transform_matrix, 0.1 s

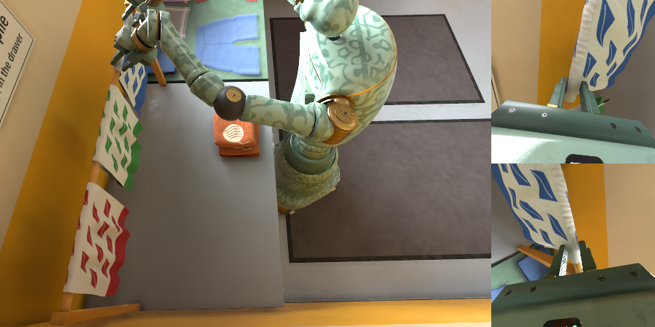R 741 -135 1229, 77 4 -64, 64 3 77, 24. L 737 60 1225, 77 4 -64, -64 -3 -77, 26. Base. Camera 321 700 1896, 2 -41 -91, -100 -2 -1
right matrix: -0.049 0.638 0.768 0.741 0.999 0.028 0.041 -0.135 0.005 0.769 -0.639 1.229; gripper: 0.024
left matrix: 0.054 -0.639 0.768 0.737 -0.999 -0.035 0.041 0.060 0.000 -0.769 -0.640 1.225; gripper: 0.026
base: 0.000 0.000 0.000

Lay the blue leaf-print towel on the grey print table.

right matrix: -0.049 0.639 0.768 0.741 0.999 0.028 0.041 -0.135 0.005 0.769 -0.639 1.229; gripper: 0.021
left matrix: 0.054 -0.633 0.772 0.737 -0.999 -0.033 0.043 0.060 -0.002 -0.773 -0.634 1.225; gripper: 0.023
